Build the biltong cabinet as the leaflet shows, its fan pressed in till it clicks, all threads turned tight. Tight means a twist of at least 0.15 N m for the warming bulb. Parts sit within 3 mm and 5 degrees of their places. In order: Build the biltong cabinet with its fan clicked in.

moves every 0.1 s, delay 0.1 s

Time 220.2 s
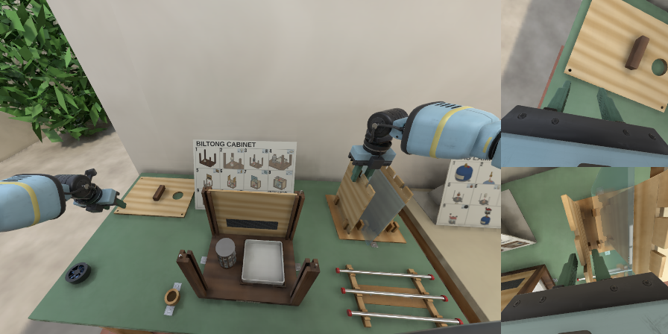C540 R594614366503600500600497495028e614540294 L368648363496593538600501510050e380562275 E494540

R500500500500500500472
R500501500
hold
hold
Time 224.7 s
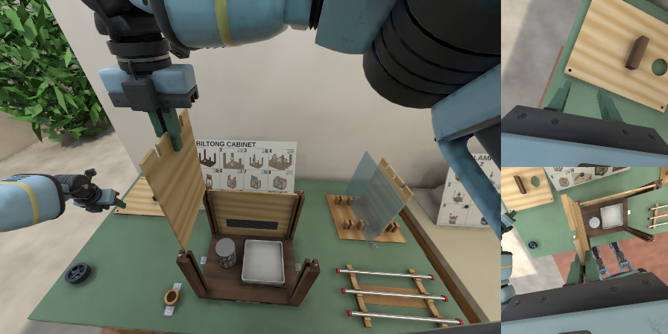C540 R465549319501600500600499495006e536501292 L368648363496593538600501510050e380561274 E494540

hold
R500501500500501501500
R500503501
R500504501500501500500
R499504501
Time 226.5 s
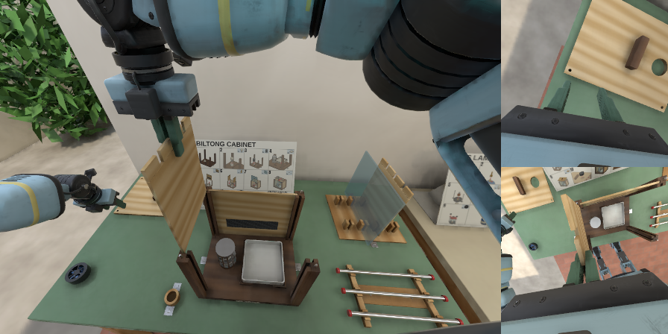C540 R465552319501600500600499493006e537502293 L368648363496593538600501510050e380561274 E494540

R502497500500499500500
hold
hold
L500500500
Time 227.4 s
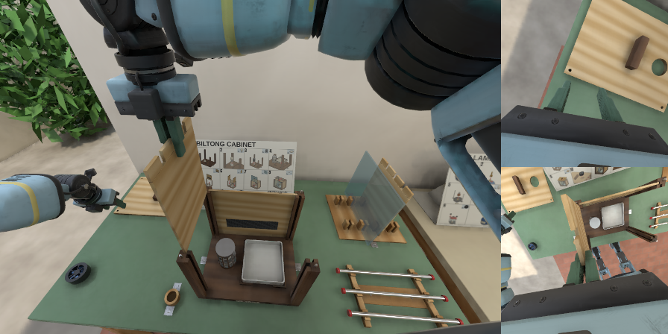C540 R465553319501600500600499494006e538502293 L368648363496593538600501510050e380561274 E494540

R500502500
hold
hold
R500509500500501500500
R499520500
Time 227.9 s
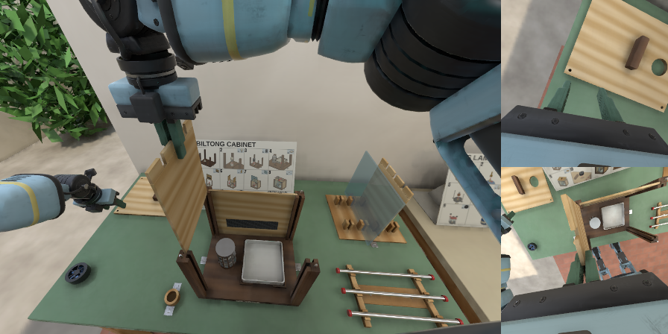C540 R465554319501600500600499493006e538503293 L368648363496593538600501510050e380561274 E494540

R499532500
R499540499501500500500
R500545500
R500547500
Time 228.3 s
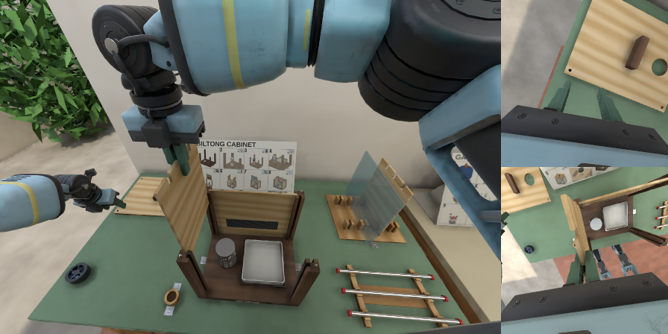C540 R465566319501600501600499493006e539507296 L368648363496593537600501510050e380561274 E494540

R500547501
R499547501
R499546500
R500546500
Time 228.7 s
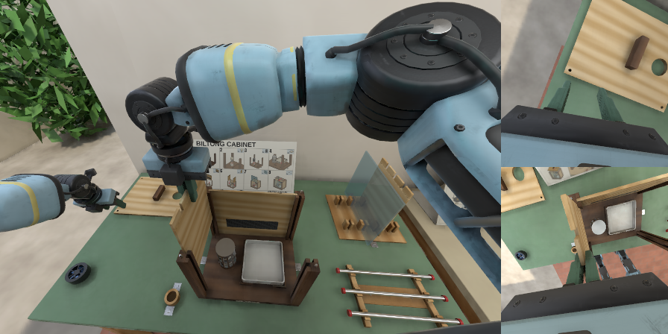C540 R465587319501600500600499493006e538516301 L368648363496593538600501510050e380561274 E494540

R500542501e494516504
R500536501500501500500e493515503
R500526501
R500519501
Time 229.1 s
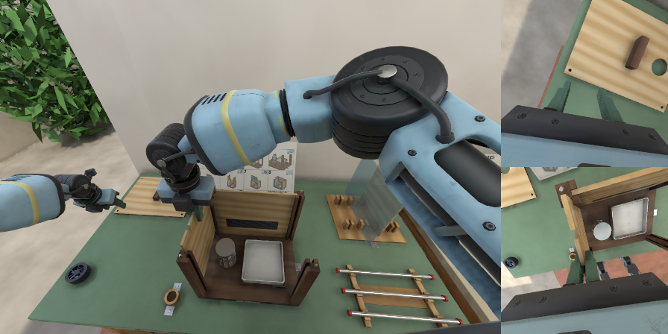C540 R465605319501600501600499493006e536523303 L368648363496593538600501510050e380561275 E494540

R499513501
R500509501
R500505501
hold
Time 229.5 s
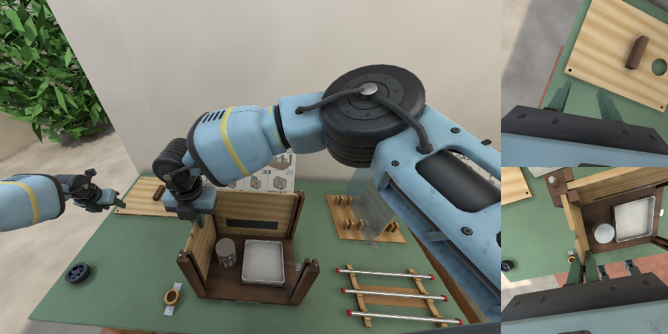C540 R465612319501600501600499493006e535527304 L368648363496593538600501510050e380561275 E494540

hold
R500500500
hold
hold
hold
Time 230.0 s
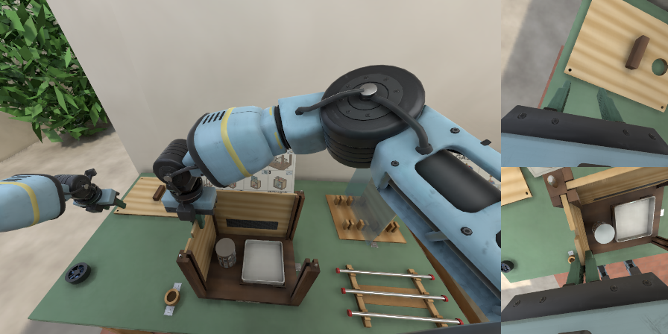C540 R465612319501600501600500493006e535527304 L368648363496593538600501510050e380561275 E494540

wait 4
R500500500500500500516
hold
R500501501
hold
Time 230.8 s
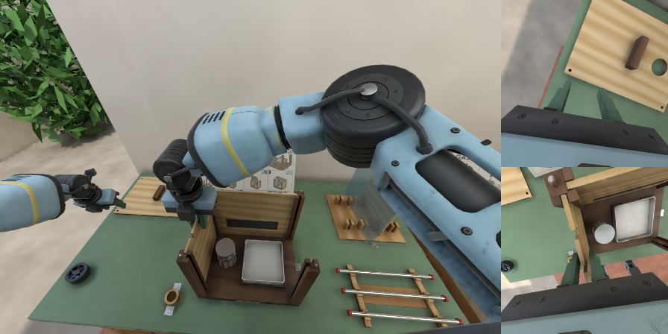C540 R465612319501600501600500493022e535527304 L368648363496593538600501510050e380561274 E494540

hold
hold
R499490500
R499480500
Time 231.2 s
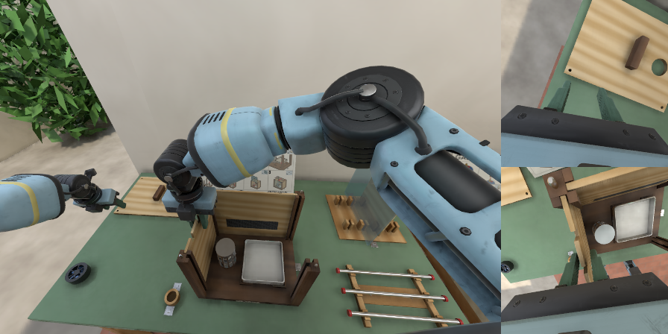C540 R465612319501600501600499493022e535527304 L368648363496593538600501510050e380561274 E494540

R500472500
R503470499500500499506
R512469499
R523472498
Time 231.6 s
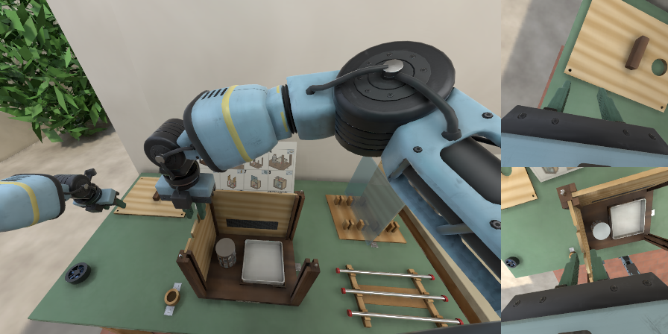C540 R466600319501600501600499493028e537521303 L368648363496593538600501510050e380561274 E494540

R538484498
R549496497
R553502497
R553503496
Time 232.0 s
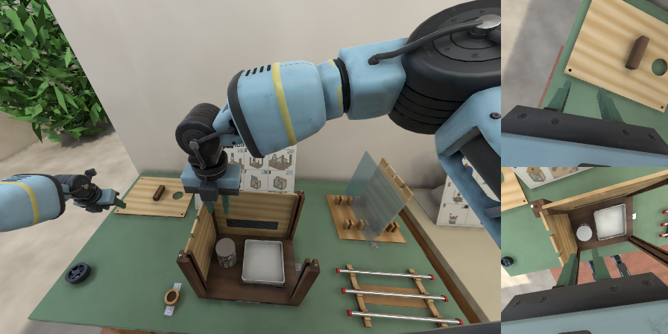C540 R484594318501600501600499493028e552514303 L368648363496593538600501510050e380561274 E494540

R553503496e547490495
R553503497
R553502497
R553503497
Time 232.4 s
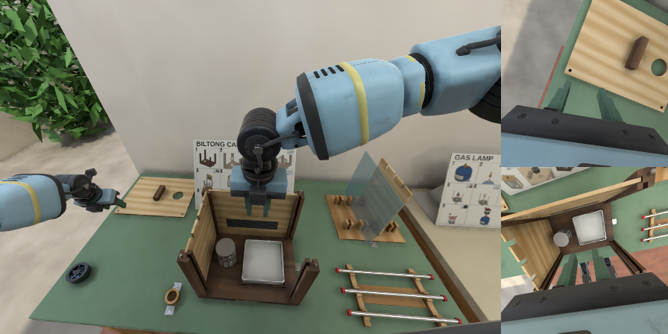C540 R507596317501600501600499493028e574510302 L368649363496593538600501510050e380562275 E494540

R553502498500500499500
R553503498
R553502502
R553502507e547516481
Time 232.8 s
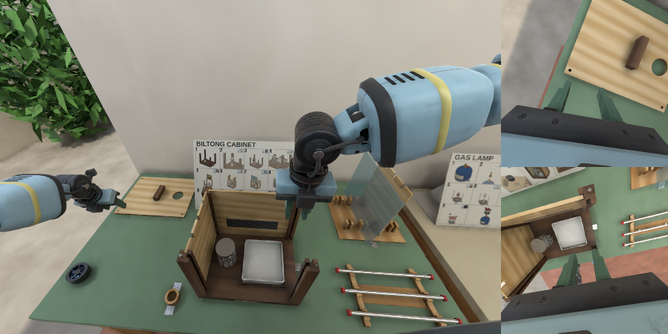C540 R530597316501600501600499493028e595511296 L368649363496593538600501510050e380562275 E494540

R552502512e544519480
R551503517499500499500e539522481
R549502523e533523483
R547502526e525519485
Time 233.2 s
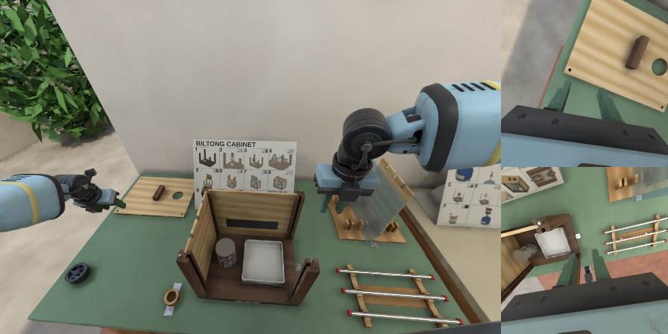C540 R552597321501600500600499493028e615518286 L368648363496593538600501510050e380561274 E494540

R546502528
R546502528
R545502528e512517492
R545502528500500499500e510516494
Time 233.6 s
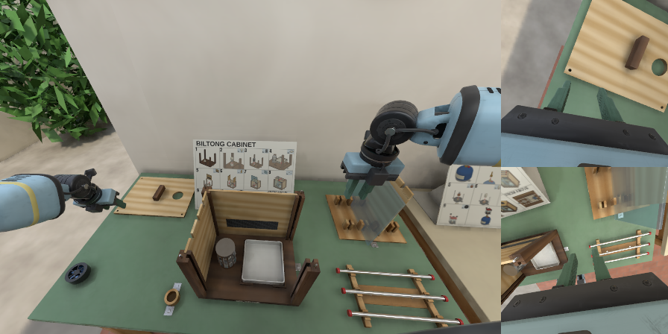C540 R572597334502600500600499493028e624526280 L368648363496593538600501510050e380561274 E494540

R545502528e506510496
R545501528
R545503528
R546503528
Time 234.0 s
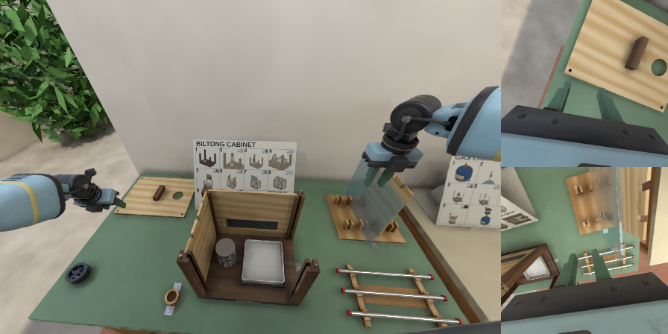C540 R592599346502600500600498493028e627531279 L368648363496593538600501510050e380561275 E494540

R545502528
R544502527
R539501524
R532501521
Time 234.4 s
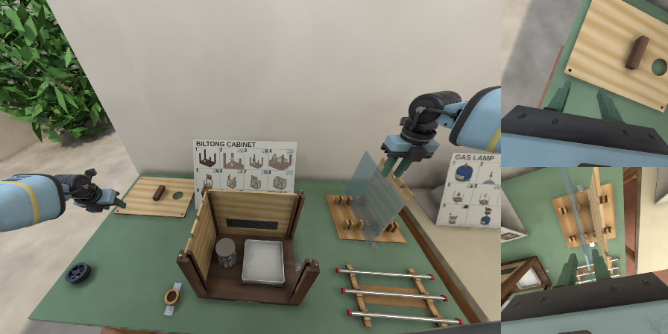C540 R611600358502600500600498493028e625534282 L368648363496593538600501510050e380561275 E494540

R523503515
R514504509
R506502505
hold
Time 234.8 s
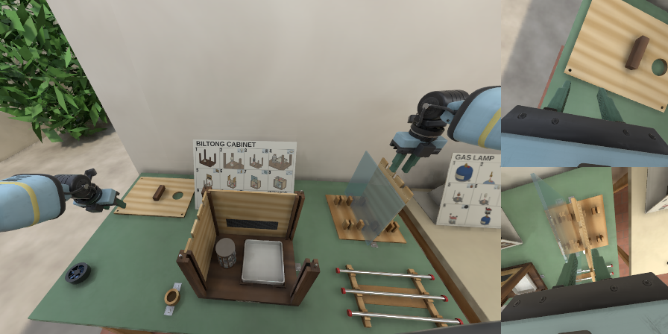C540 R620601364502600500600498493028e622537287 L368648363496593538600501510050e380561275 E494540

hold
hold
R501508501500500499500
R502517501
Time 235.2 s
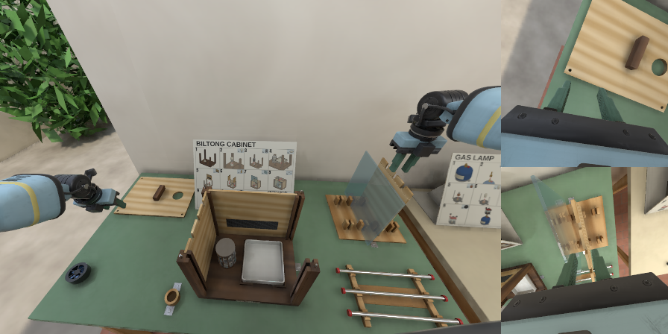C540 R620601364503600500600497493028e621537287 L368648363496593538600501510050e380561275 E494540

R502523501e498506503
R501524500
R501520500
R501515500
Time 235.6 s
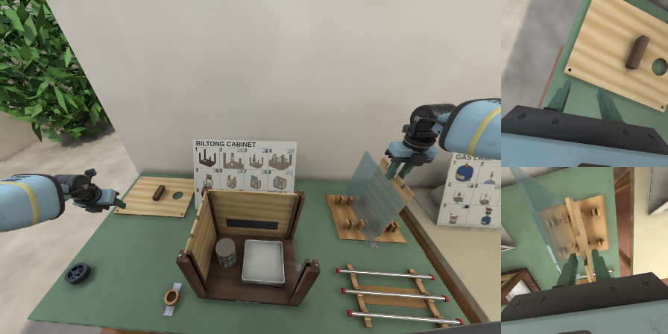C540 R621610364503600500600497494028e620539288 L368648363496593537600501510050e380561274 E494540

R500509500
R500503500
hold
R500500499500500500472
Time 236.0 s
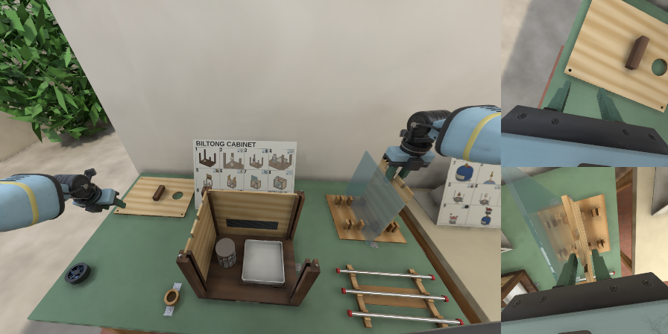C540 R621614364503600500600497494028e620541288 L368648363496593538600501510050e380561274 E494540

R500501500
hold
hold
hold
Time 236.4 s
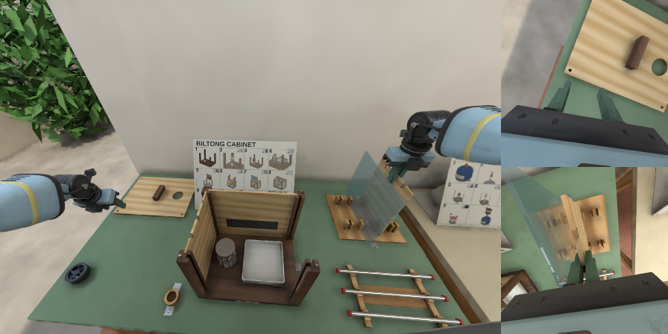C540 R621614364503600500600497494006e620541289 L368648363496593538600501510050e380561274 E494540

hold
R500491500
R500481500
R499471500
R499466499
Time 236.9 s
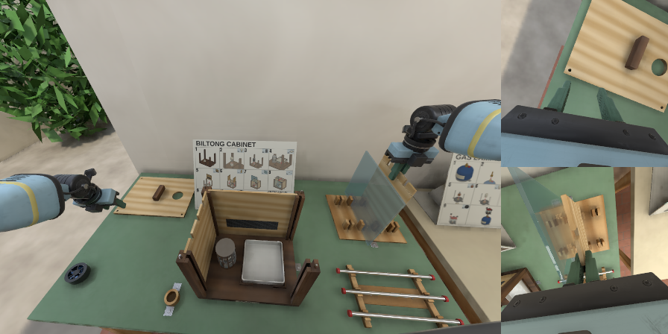C540 R621608364503600500600497494006e621540288 L368648363496593538600501510050e380561274 E494540

R499459500
R499453500
R499448500500499501500
R499446500e493478500
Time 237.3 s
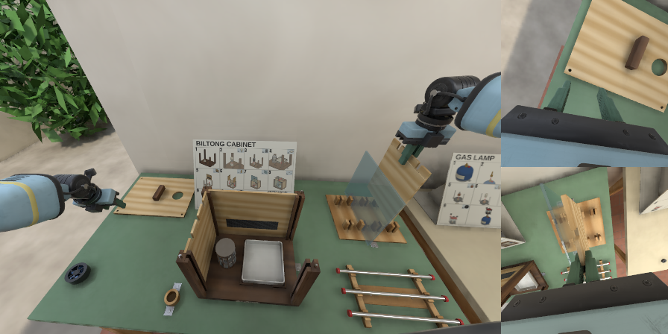C540 R621590364503600500600497494006e621533286 L368648363496593538600501510050e380561274 E494540

R498445499e491477501
R495445498e490477501
R489449494e492478498
R481452489e495477495
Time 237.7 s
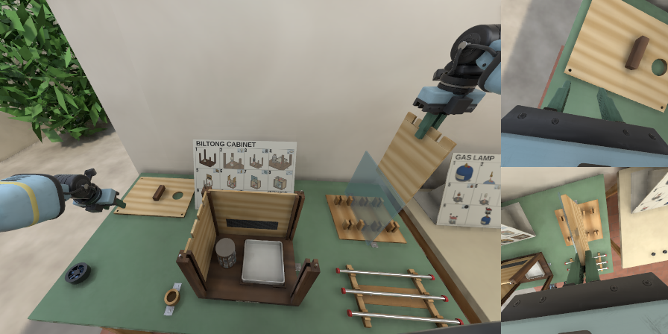C540 R619566363503600500600497494006e617524287 L368648363496593538600501510050e380561274 E494540

R472459484
R463469479500500501500
R457480476
R454490474
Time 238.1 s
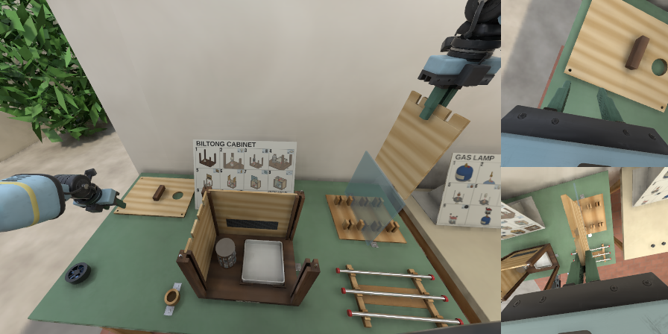C540 R606550356503600501600498494006e618515282 L368648363496593538600501510050e380561274 E494540

R453496474
R452498473
R451500473e499492496
R450500473e496490497
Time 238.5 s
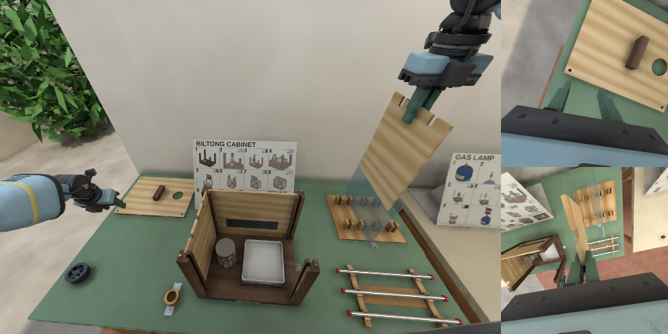C540 R586548344503600501600498494006e620513278 L368648363496593537600501510050e380561274 E494540

R451500473e494491500
R451501473e492491502
R451500474e488488504
R450500473e485488506
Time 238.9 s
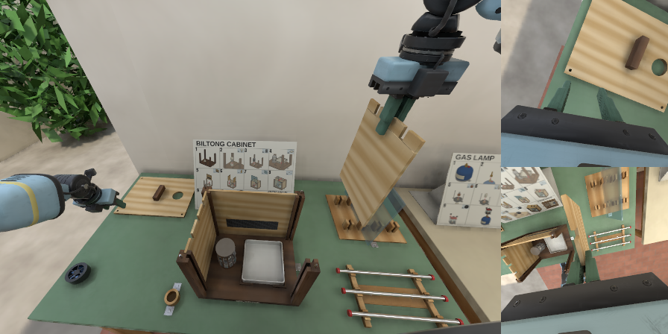C540 R565549332502600501600498494006e618509277 L368648363496593538600501510050e380561274 E494540

R450500473e482487507
R451500474e480486507
R456499477e480486506
R463500480e482489506
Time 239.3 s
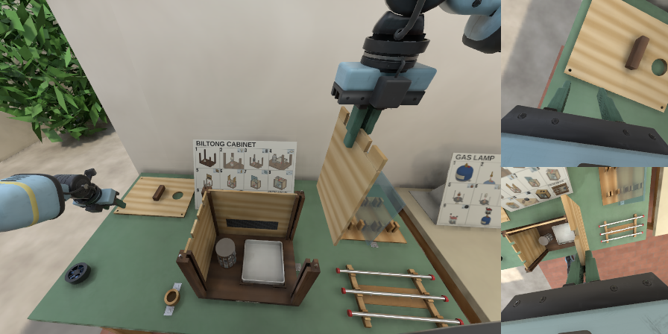C540 R544549320502600501600498494006e610503280 L368648363496593538600501510050e380561274 E494540

R473500485e486492504
R482500491500500501500e490494502
R491500495
hold
